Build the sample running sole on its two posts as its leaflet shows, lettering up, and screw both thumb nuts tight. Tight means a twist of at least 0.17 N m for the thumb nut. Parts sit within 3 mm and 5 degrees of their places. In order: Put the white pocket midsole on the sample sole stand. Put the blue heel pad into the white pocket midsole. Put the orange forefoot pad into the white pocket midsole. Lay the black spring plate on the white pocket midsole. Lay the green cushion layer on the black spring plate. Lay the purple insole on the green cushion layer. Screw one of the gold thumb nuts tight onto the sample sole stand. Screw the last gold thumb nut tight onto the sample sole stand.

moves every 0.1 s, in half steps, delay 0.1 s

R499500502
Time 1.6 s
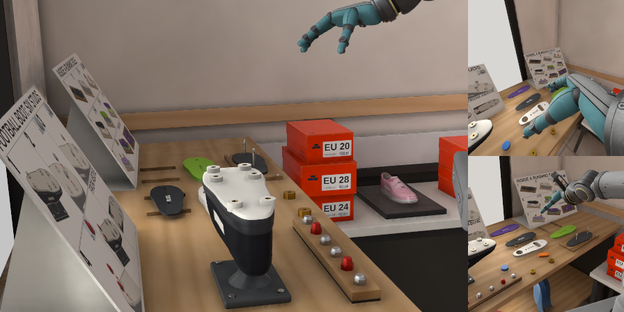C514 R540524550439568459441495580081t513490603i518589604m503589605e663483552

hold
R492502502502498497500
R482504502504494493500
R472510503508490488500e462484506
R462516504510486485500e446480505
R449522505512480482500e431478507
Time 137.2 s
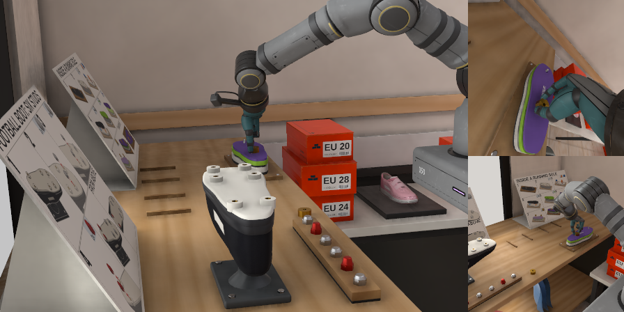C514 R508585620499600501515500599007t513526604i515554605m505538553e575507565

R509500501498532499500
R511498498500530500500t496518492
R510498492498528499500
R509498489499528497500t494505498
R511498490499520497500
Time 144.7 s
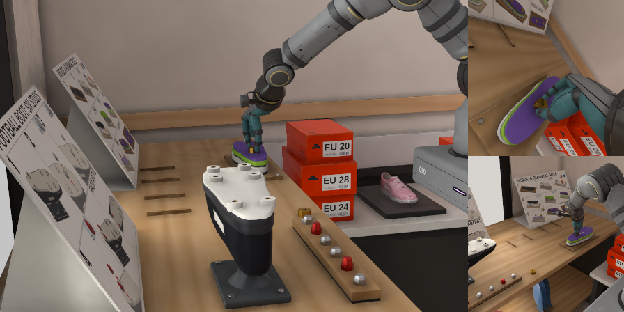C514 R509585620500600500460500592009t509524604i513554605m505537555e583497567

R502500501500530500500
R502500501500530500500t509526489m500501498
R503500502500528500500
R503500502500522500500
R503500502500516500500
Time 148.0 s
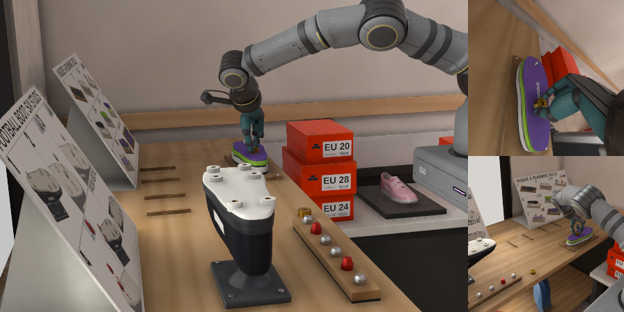C514 R510585620500600500544500590009t512524604i514554605m505538552e570514567

R500500500500526500500
R500500500500524500500
hold
hold
hold
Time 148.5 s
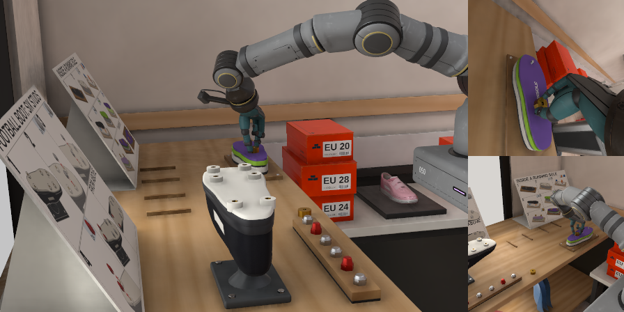C514 R509585620500600500555500584009t512524604i514554605m505538552e568517569

Rt510520493i502482494
Rt503507498i500494498
Rt500499500i500501500
R499500502t500499500
Rt501498500i500501500
Rt501498500i500502500
Rt501494500i499505500m500500502
Rt502494500i499506500m500499505
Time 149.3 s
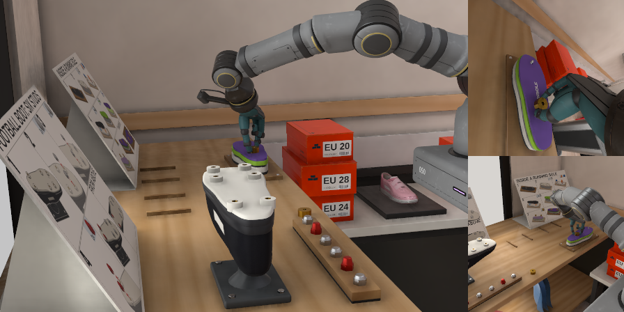C514 R509585620500600500555500583014t511521604i514557605m505538552e568518570

Rt501496500i499503500
Rt501499500m500500505
Ri499499500m500500505
Rm500500504
R502498501m500500503
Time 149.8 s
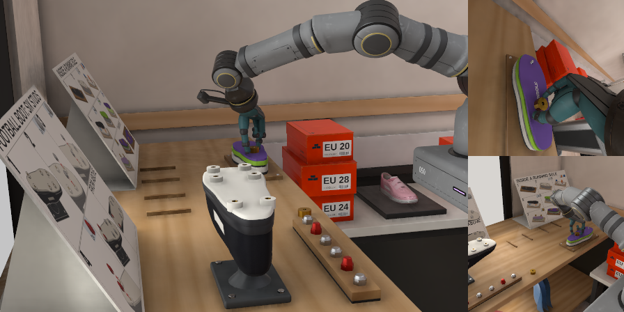C514 R509585620500600500556500583020t512517604i513562605m505537559e568518570

hold
Rm500500501
hold
hold
R503492488500496500500t500495500i500506500
R508484474500492500500t500489500i500512500
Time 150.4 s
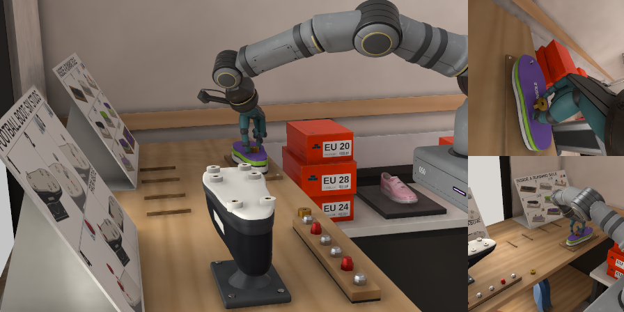C514 R510584620500600500556500583020t512517604i513562605m505537562e568517569

R515480452500486500500t500486500i500514500
R520482434500480500500
R527488412500472500500
R532492397500466500500
R535498384498464499500
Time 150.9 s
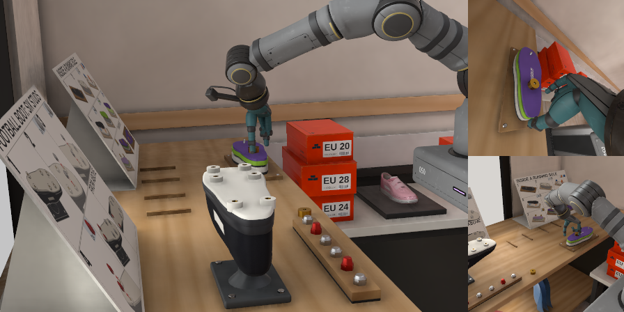C514 R514581606500600500542500591042t512502604i513576605m505537562e575509560

R536500380498464499500
R536502380500462500500
R537504381500462500500
R539504379500462500500
R537504378499462497500
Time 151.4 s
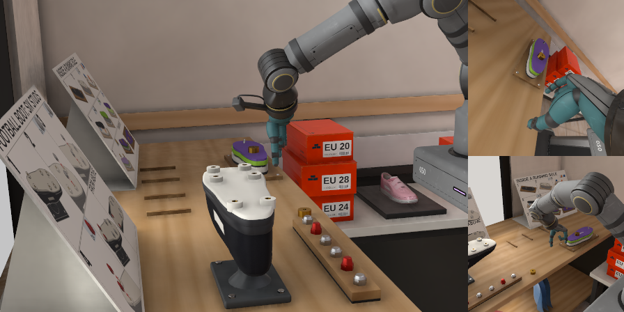C514 R522581578499600500513500599042t512502604i513576605m505537562e590499548

R536502380499462497500
R535502382498464499500
R534502390500466500500
R529502402500470500500
R524502420500474500500
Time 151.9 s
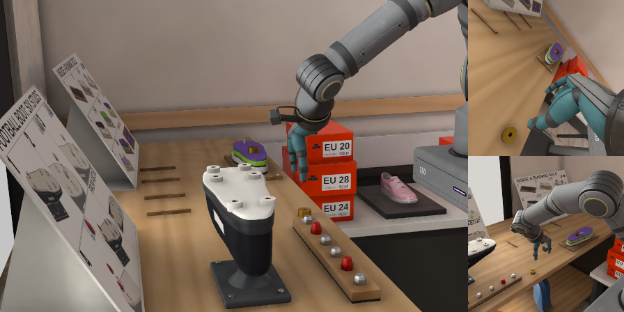C514 R530582551499600500484500599042t512502604i513576605m505537562e602495542

R519502438498480499500
R511502464498488499500
R503500485
hold
hold
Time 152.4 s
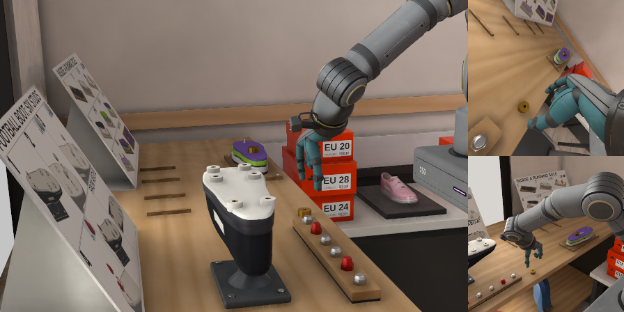C514 R533582540500600500472500596042t512502604i513576605m505537562e606495540

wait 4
R499498504
hold
hold
R499500502
hold
R499502502t500504500i500498500
R497514501t500506500i500492500
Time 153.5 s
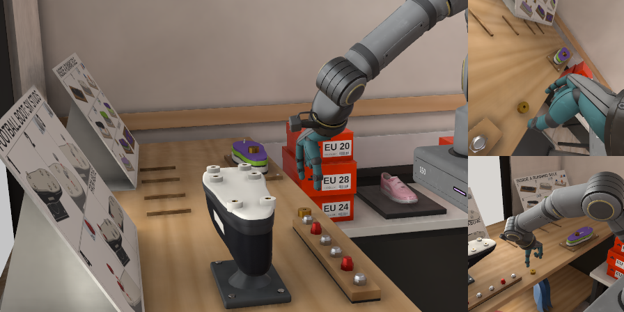C514 R533582540500600500473500596042t512502604i513576605m505537562e606495540

R496528499t500506500i500490500
R491542499t500505500i500496500
R491548499t500504500i500496500
R491548499t500504500i500498500
R491542499t500501500i500497500
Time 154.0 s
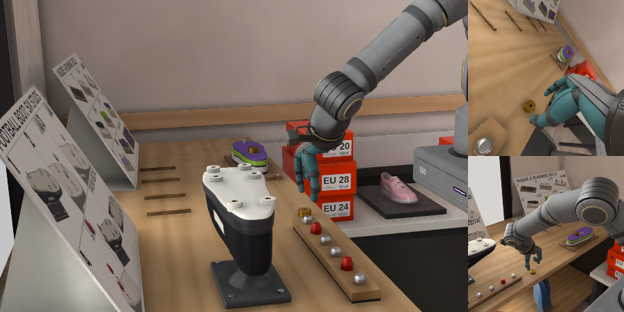C514 R532589540500600500473500596030t512509604i513568605m505537562e604499537

R494532498t501510499i501490498m500500498
R496522499500500500500t500502500i500497500m500499500
R497512501i500503500m500500501
Rm500500501
Ri500503500
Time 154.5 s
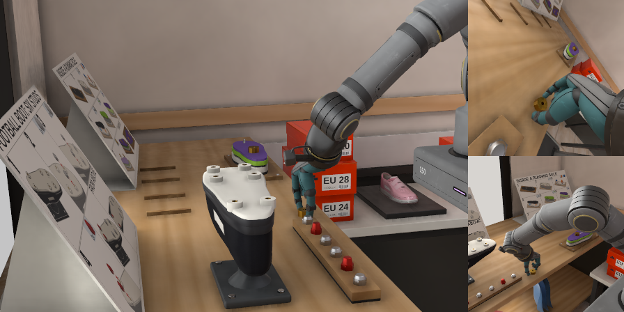C514 R531596539500600500473500596023t513514604i513563605m505536562e601503535

Rt500499500
hold
Rt500503500i500497500
Rt500505500i500495500
hold
Rt500504500i500495500
Rt500504500i500496500
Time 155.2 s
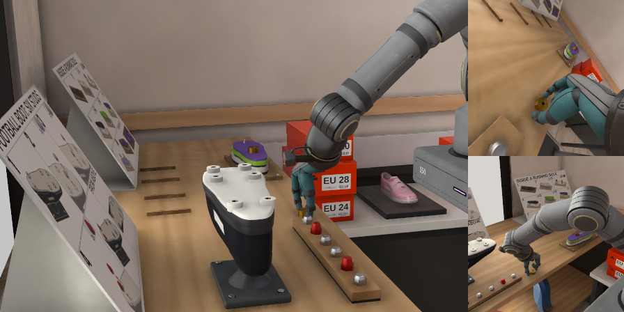C514 R531596539500600500473500596020t512517604i513562605m505537562e601503535

Ri500496500
Rt500504500i500496500
Rt500504500i500496500
Rt500504500i500495500
Rt500499500i500499500
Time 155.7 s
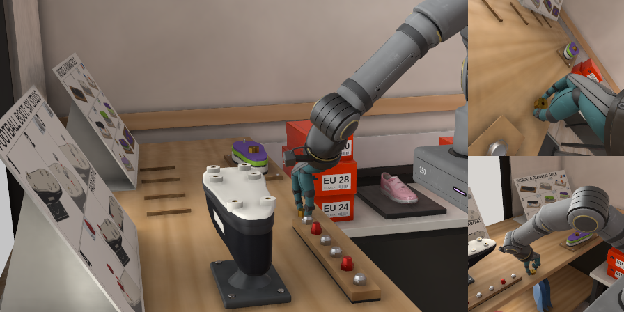C514 R531596539500600500473500596012t513522604i513556605m505537562e601503535

Rt500503499i500496499
Rt501508498i501492498m500500497
Rt501511497i501490497
Rm500500497
Rt501511497i502490497m500500497
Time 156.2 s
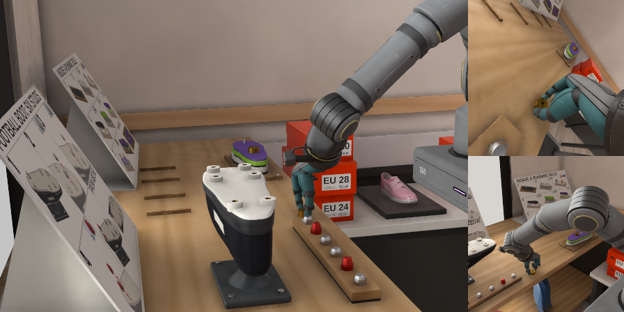C514 R531596539500600500473500596010t513523604i513554605m505537560e601503535

hold
Rm500500497
hold
R499496504
R498482511500498500500m500500498
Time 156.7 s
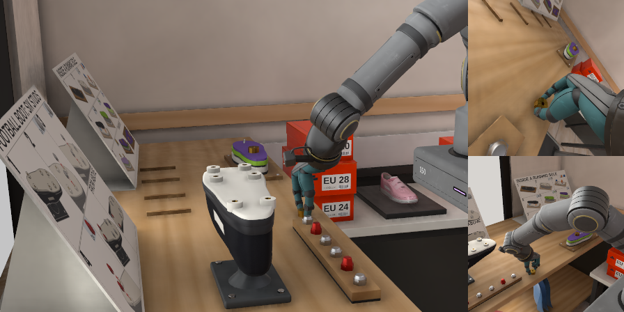C514 R531596539500600500473500596010t513523604i514554605m506537556e601503535

R494466520
R489452538500498500500
R485448559500496500500t501510498m500501498
R480448585500494500500
R475450601500494500500
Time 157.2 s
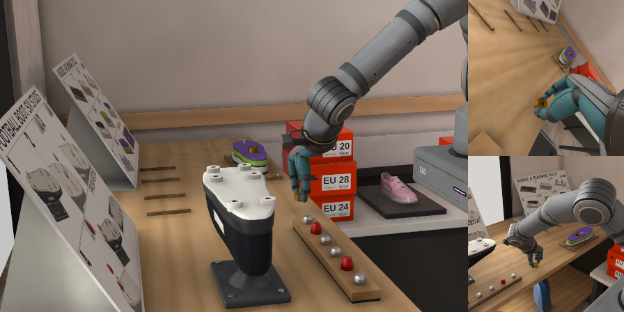C514 R529589546500600500471500596010t513523604i514554605m506537554e602498539

R476460594501494498500
R479470579
R482478567500494500500
R484478568
R479474587500494500500
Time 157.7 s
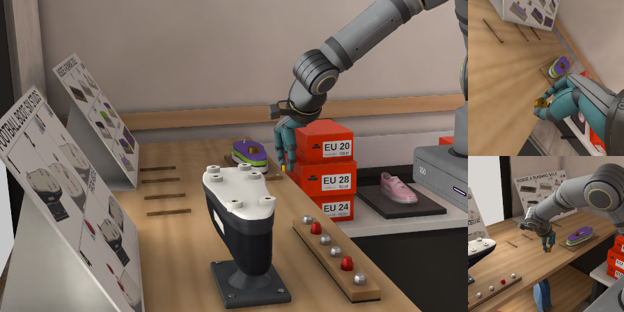C514 R524580565500600500467500594010t513523604i514554605m506538553e602492548

R473472607502492501500
R466474624502492501500
R466480628500492500500
R467490631500492500500
R469498628500492500500
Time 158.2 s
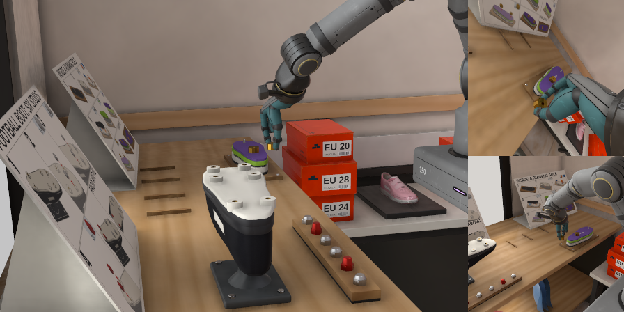C514 R518575589500600500461500592010t513523604i514554605m506538553e598489557

R474502609502492501500
R477504586
R481504569501494503500
R483506566
R485504567500496500500
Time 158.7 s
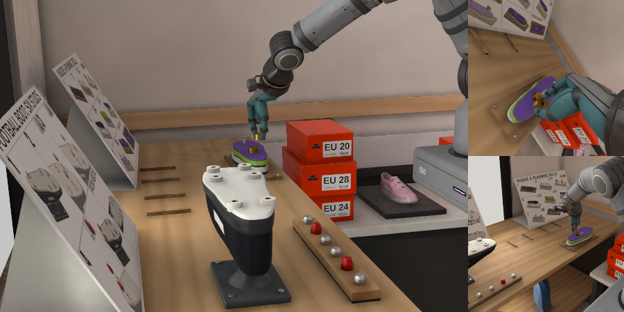C514 R512575612500600500456500590010t513523604i514554605m506538553e590491565

R483504566500496500500
R483506566500496500500
R482506567499494502500
R479506579500494500500
R477506590500494500500
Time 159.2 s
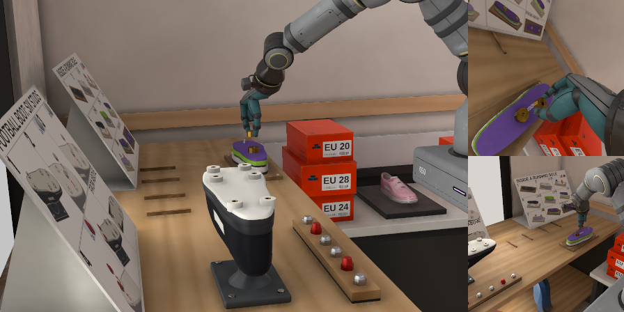C514 R509577628500600500453500588010t513523604i514554605m506538553e585493573

R479506587500494500500
R483506570
R489504543
hold
hold
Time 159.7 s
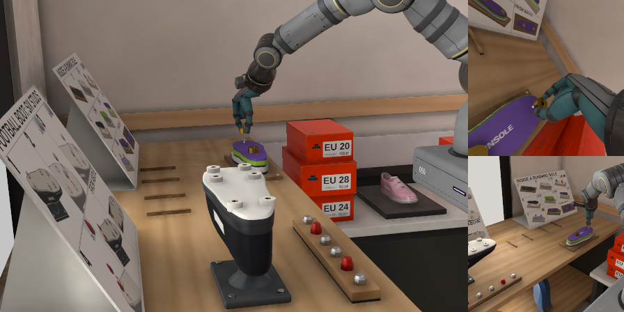C514 R504578645501600500450500587010t513523604i514554605m506538553e579498585

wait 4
R501498498
hold
hold
hold
R500500500
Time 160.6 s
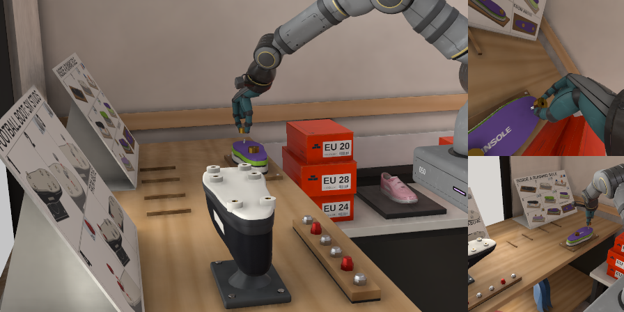C514 R504578645500600500450500587010t513523604i514554605m506538553e579498585

R500504500
R500510500
R500512500
R500512500
R500512500
R500514500
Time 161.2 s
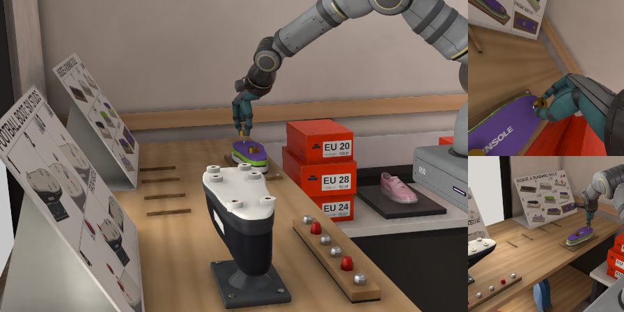C514 R504580645500600500450500587010t513523604i514554605m506538553e579499585

R499514502
R499514502t502511497
R499512502
hold
hold
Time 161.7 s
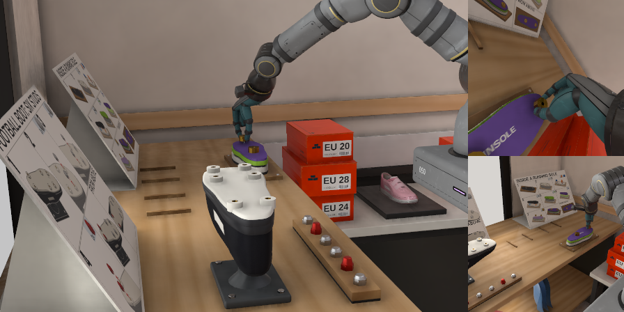C514 R504584645500600500450500587010t513523604i514554605m506538553e577501585

hold
R500502500500546500500
R500500500500592500500
R498500499502624501500
R498500499502624501500
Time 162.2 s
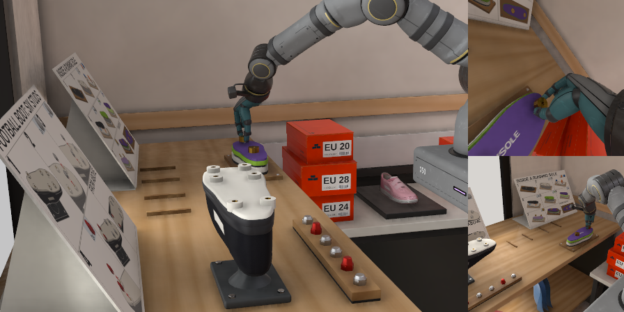C514 R504584645500600499473501596010t513523604i514554605m506538553e574505581

R499500497503586499500
R499500497501542498500
hold
R500500500
hold
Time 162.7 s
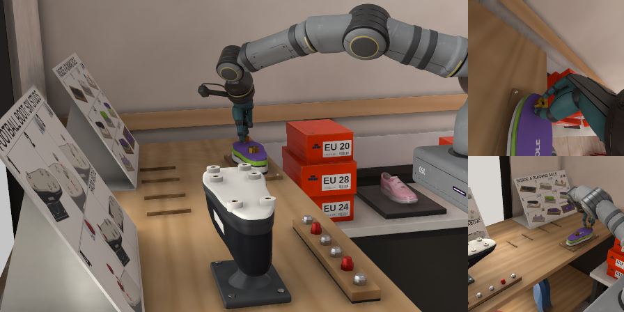C514 R504584645500600500531500595010t512524604i514555605m506538553e566520582

R499500497t502507499i500492498
R497502486499494502500t501502499i500497499
R497504476499490502500t500499500i500501500
R513504470500486500500t500498500i501500500
R531504475500486500500t500496500i501498499
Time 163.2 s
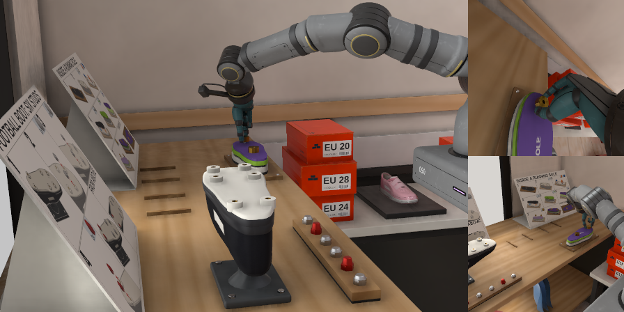C514 R504584644500600500528500596011t513525604i513560606m506538553e567519581

R536502511498486499500t500497500i501494499
R526500548498486499500i501492499
R496500553500486500500
R469500530500484500500t500499500i499499500m500499504
R449500512500484500500i499501500m500499506
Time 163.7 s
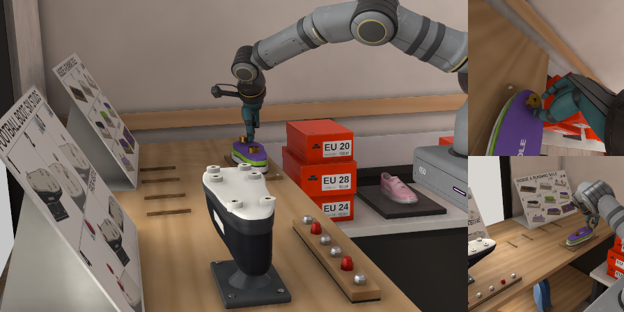C514 R509584648500600500517500599014t512521604i514558605m506538553e569513580

R445500507500484500500t505501501
R457500479501486503500t511505501
R481500449502486501500t510510500
R512498448502486501500t503505500m500500502
R536498474500486500500t499501500m500500503
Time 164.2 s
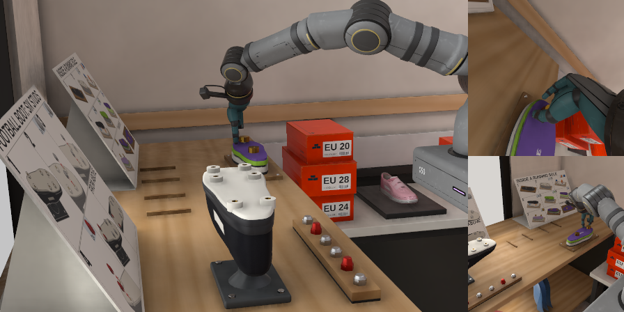C514 R500585645500600500505500600016t514519605i513559605m506537559e567517581

R551498495500486500500
R559500505498486499500t498499500
R545500530498488499500t499499500i498492499
R514500555498486499500i499490499
R481500550501486498500i499496500
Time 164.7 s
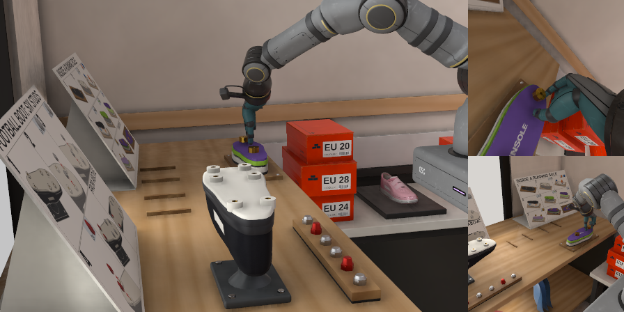C514 R509584643499600500493500600016t513520605i513561605m506537561e573506576

R461500520500486500500i499500500m500500501
R447500496500486500500i500501500
R444500487499486502500t505502500
R465500465500486500500t510507500
R496500445500486500500t509510499
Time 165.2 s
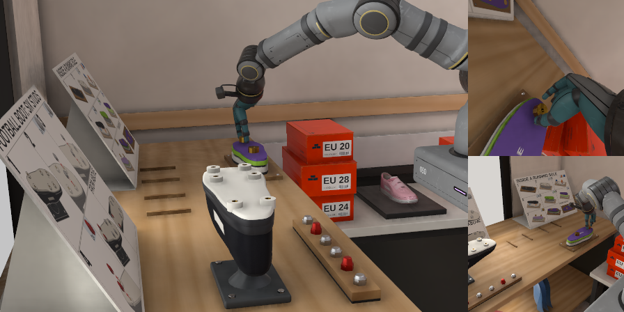C514 R501584648500600500481500598023t507512605i513558605m506537562e571510583

R525498454502486501500t502504499
R542498487502486501500t499500500
R551498510500486500500
R558500521499486497500
R538500544499488497500
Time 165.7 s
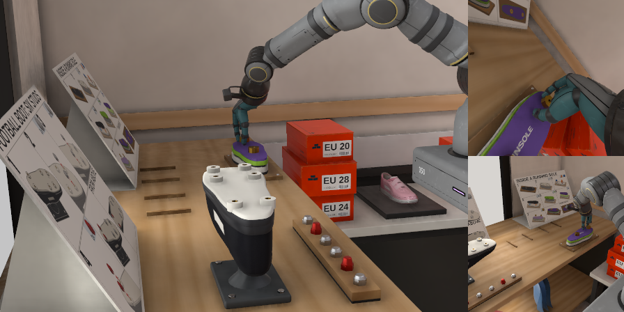C514 R504584641499600501469499595018t514520604i515565606m506537562e575504578

R499500557498486499500i499489499
R467500543500486500500i500496500
R457500508500486500500i500499500
R452498483500486500500i500501500
R450498474499486502500
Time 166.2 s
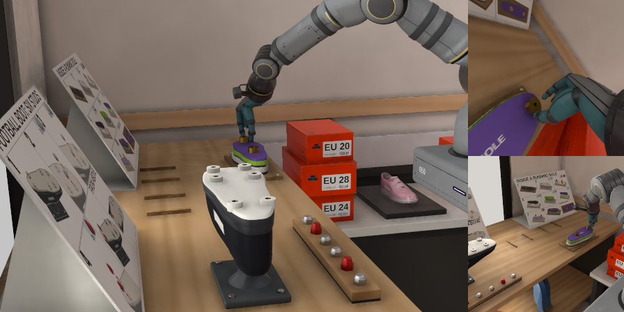C514 R505585649500600500459500591017t509518604i513558605m506537562e575503585

R474500456499486502500t509507500
R510500444502488501500t509511499
R536498464502490501500t503505500
R544498498t499500500
R545500522
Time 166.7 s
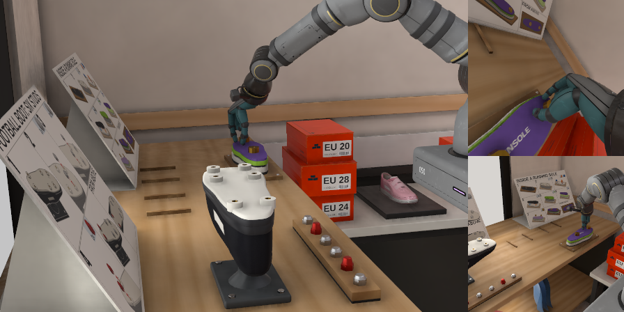C514 R503584640500600501450499587014t515521604i513558605m506537562e577501581

R550502533
R529502550
R490500556498502499500i499490499
R463500535i500496499
R457500500i500499500
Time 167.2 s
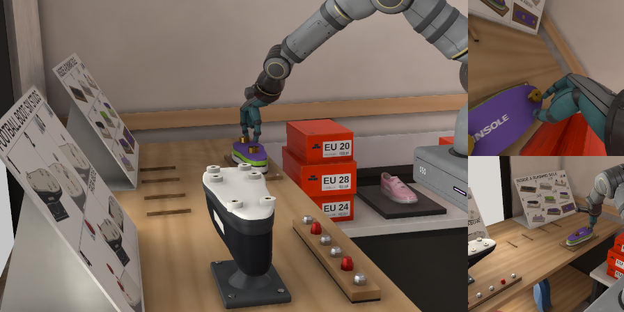C514 R508584648500600500449500586016t513520604i513559605m506537562e579499586

R453498476i500501500
R448498473
R459498483t510506500
R477500495t510512500
Rt504507499
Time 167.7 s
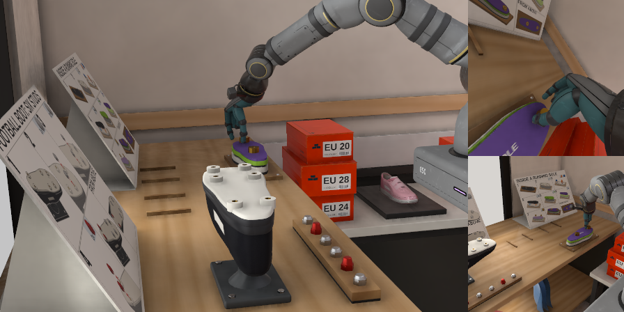C514 R499584646500600500449500586020t511515605i513559605m506537562e575505587

Rt500501500
Rt498499500
R502498497
R516498472
R533498450
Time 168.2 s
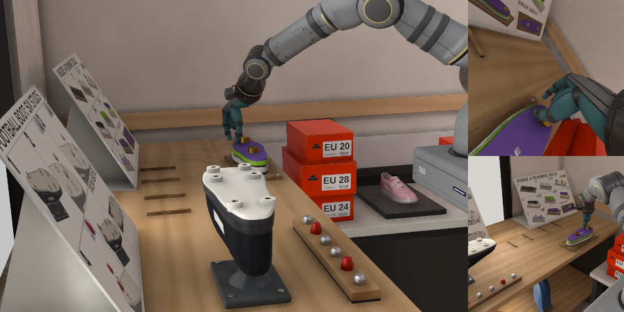C514 R498584646500600500449500586015t513520604i513559605m506537562e574505587

R542498465
R543500500
R545500522
R550502533
R531502551
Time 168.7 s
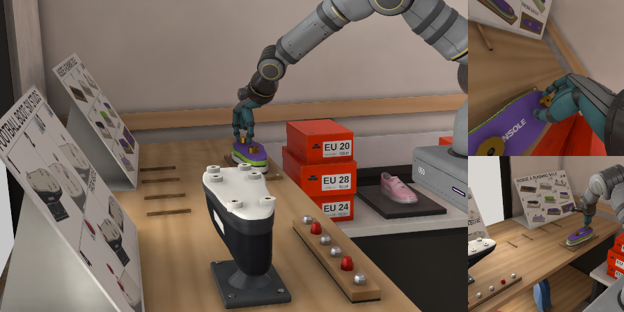C514 R506584642499600500449499586019t513520604i515567606m506537562e579499582

R492500557i499489499
R463500535i500496500e480526537
R456500502i500499500
R454498479
R453500469t505502500
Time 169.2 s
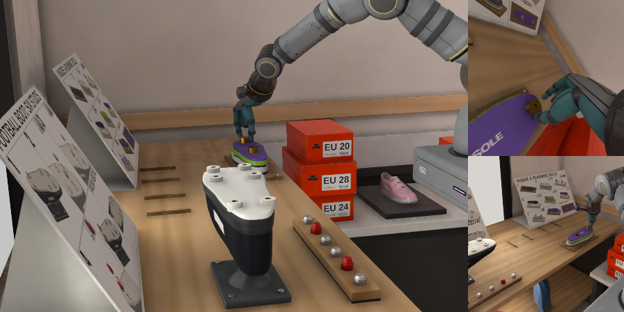C514 R504584649500600500450500586018t506517604i513558605m506537562e577501589

R474498452t510506500
R507500442t512511500
R536498466t504506500
R543500500t500501500
R545500522t498499500
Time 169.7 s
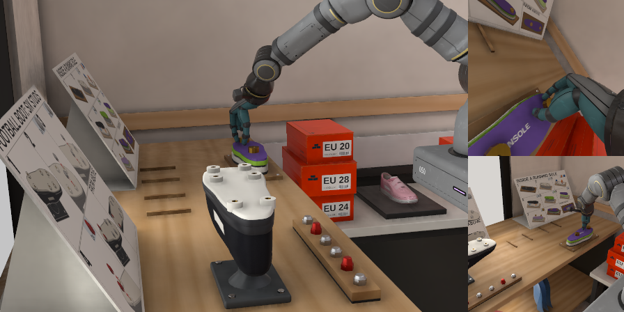C514 R503584640499600500449499586014t515521604i513559605m506537562e577500583

R551502531t498499500
R530502549
R490500556i499490499
R463500535i500496500
R456500502i500499500
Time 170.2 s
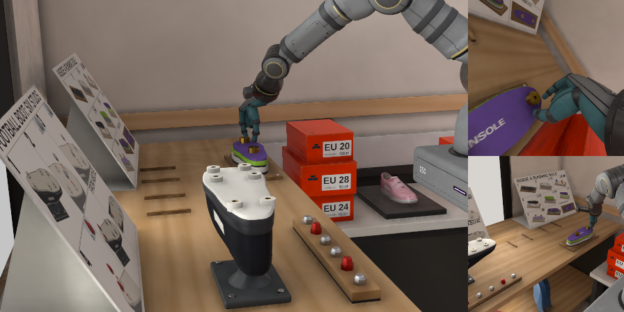C514 R507584650500600500449500586015t513520604i513558605m506537562e579499587

R454498479i500501500
R452498471
R474498452t510506500
R507498442t512512500
R537500465t504506499
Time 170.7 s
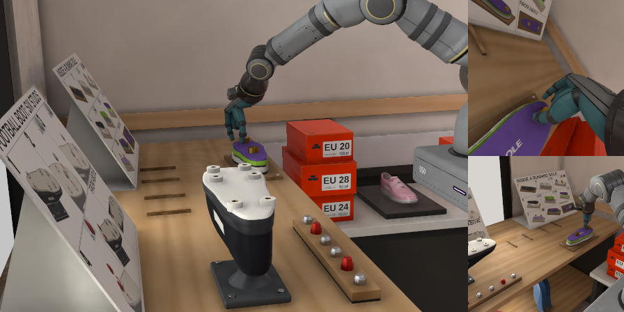C514 R500585644500600500449500586018t512518605i513559605m506537562e575503586

R544500498t500501500
R546500521t498499500
R550502533
R529502550i499493499
R490500556i499488499
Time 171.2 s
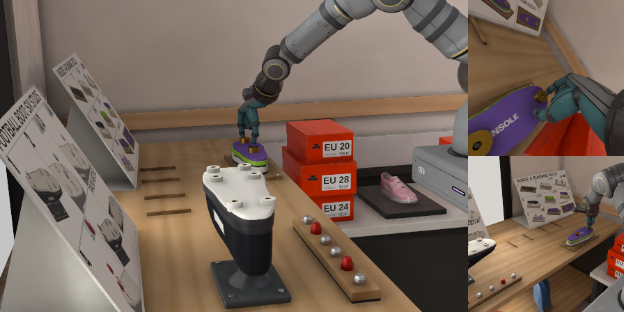C514 R509585644499600500449500586018t513520604i513564606m506537562e580498583

R463500535i499496499
R456500502i499500500
R452498478
R453498469
R476498453t510506500
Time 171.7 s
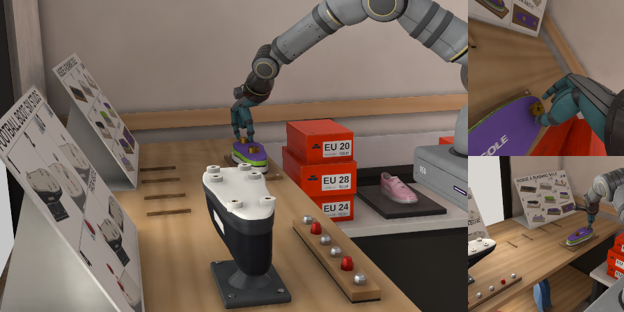C514 R502585648500600500449500586023t504512604i512558605m506537562e576502588

R508498443t511512500
R536500466t503505500
R543500500
R546500521t498499500
R551502531
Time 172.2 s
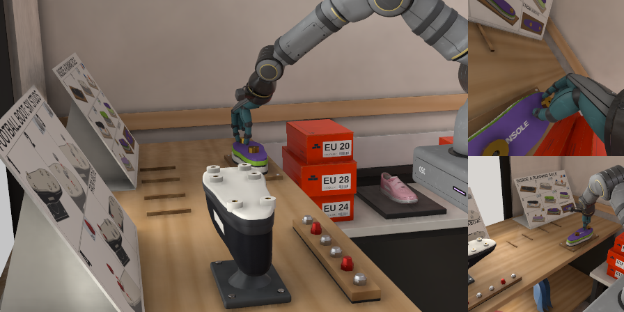C514 R504584641499600500449499586016t514521605i514562606m506537562e578500582

R530502549i499493499
R490500556i500489499
R463500535i500496500
R456500502i500499500
R452498478i500501500
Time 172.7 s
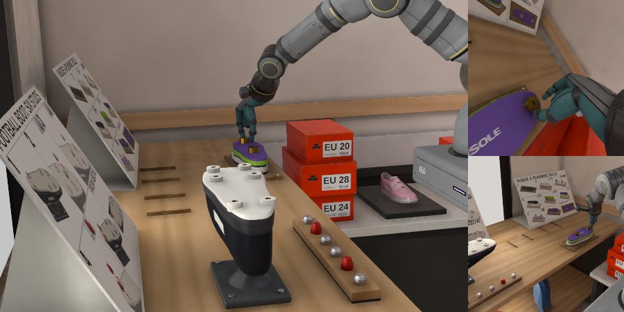C514 R506585650500600500449500586016t511519604i513558605m506537562e578500588

R450498474t505502500
R457498481t510506500
Rt512512500
Rt504507499
Rt500501500
